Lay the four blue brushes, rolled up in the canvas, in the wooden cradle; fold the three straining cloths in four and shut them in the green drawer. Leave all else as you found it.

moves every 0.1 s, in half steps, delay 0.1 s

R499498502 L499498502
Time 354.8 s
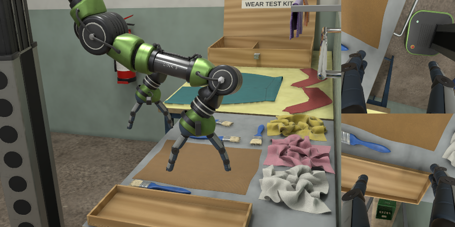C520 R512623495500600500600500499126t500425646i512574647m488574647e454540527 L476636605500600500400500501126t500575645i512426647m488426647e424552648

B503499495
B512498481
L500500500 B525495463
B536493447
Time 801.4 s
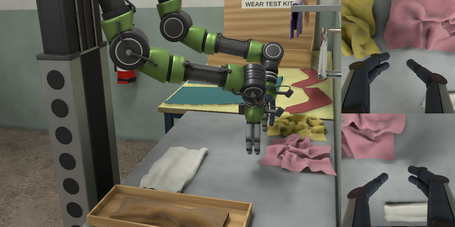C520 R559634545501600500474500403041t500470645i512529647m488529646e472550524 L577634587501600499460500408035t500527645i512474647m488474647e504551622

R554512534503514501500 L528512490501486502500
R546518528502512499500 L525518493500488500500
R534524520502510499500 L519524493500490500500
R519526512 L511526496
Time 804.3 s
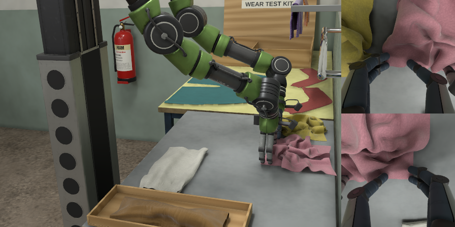C520 R571646551500600501464501407041t500470645i512529647m488529646e492542527 L584646585500600499471499404035t500527645i512474647m488474647e516547620

hold
hold
hold
R497500499 L498500501
R497504499 L498504501
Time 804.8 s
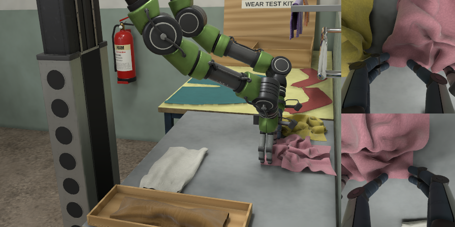C520 R570646551500600501464501407041t500470645i512529647m488529646e492542527 L584646585500600499471499404035t500527645i512474647m488474647e516547620

R497506499 L498506501
R498508501 L497508499
R498508501 L497508499i500499500
R497506499500498500500i500501500
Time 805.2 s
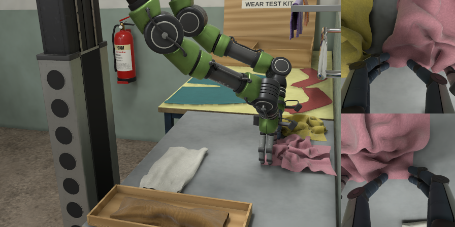C520 R570646551500600500463501407041t500470645i512529646m488529646e493541527 L584646585500600499471499404035t500527645i512475646m488474646e516547620

L497506499m500499500
hold
Rm500500501
Ri500501501 L498504501i500499501
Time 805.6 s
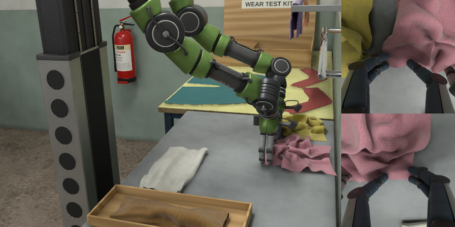C520 R571646551500600500464500407041t500471645i512529646m488529646e494541528 L584646585500600499471500404035t500527645i512474646m488474646e517547619

Lm500499501
Rt500499501
Rt500503501i500497501m500496501 Lt500496500i500503501m500502501
R496504499500500500500t500505500i500496500m500495500 L497504499502500499500t500495500i500504501m500504501
Rt500506500i500495500m500495500 Lt500495500
Rt500506500i500495500m500494500 Lt500495500i500505500m500505500
Rt500505500i500495500m500495500 Lt500495500i500505500m500505500
